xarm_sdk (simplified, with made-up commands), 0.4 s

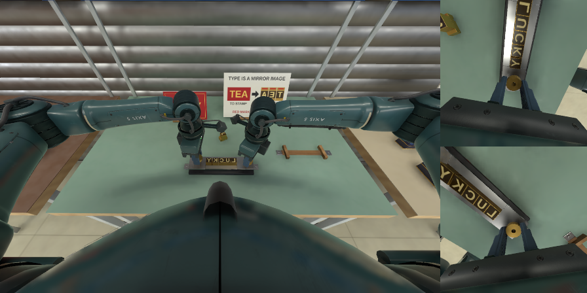R 402 -103 51, 0 1 -100, 82 -57 -1, 29. L 402 78 67, 0 -1 -100, -100 10 0, 29. Base. Head 0 51. Camera 105 0 487, 63 0 -77, 0 -100 0
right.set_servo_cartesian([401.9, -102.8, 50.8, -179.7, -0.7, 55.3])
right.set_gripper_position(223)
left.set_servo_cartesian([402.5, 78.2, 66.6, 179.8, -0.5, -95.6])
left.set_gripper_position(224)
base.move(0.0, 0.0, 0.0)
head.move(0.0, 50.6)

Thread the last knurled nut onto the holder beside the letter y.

right.set_servo_cartesian([401.9, -102.7, 49.1, -179.7, -0.7, 55.4])
right.set_gripper_position(4)
left.set_servo_cartesian([403.8, 94.1, 55.3, 179.8, -0.5, -95.7])
left.set_gripper_position(0)
base.move(-0.1, 0.0, 0.0)
